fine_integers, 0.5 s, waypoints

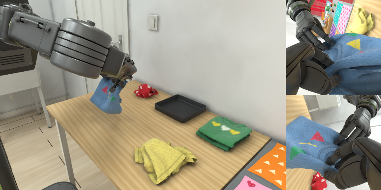R 401 -211 989, 55 24 -80, -10 97 22, 0, tips 15 35 103, 23 47 106, 4 48 105, -11 41 103, -23 42 92. L 400 -90 991, 56 -18 -81, 5 98 -19, 0, tips 14 -38 101, 17 -52 105, 3 -50 105, -11 -47 103, -23 -47 92. Base. Camera -44 -885 1311, 58 70 -42, 77 -64 -1
40128,-21098,98895,-478,25224,3196,26,1530,3484,10320,2286,4728,10579,366,4813,10546,-1104,4099,10276,-2345,4230,9167,40041,-9029,99056,-85,25283,-2569,21,1418,-3835,10101,1669,-5208,10538,340,-5024,10470,-1080,-4652,10266,-2305,-4691,9176,0,0,0

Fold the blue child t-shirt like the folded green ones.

40048,-22636,99634,-369,25082,3281,0,1593,5708,9203,1625,3235,9883,395,3966,10117,-1092,4143,10256,-2338,4227,9168,39886,-10592,99812,-142,25098,-2666,0,1536,-5344,9297,1662,-3644,9940,393,-4392,10171,-1041,-4548,10250,-2264,-4750,9175,6,8,1
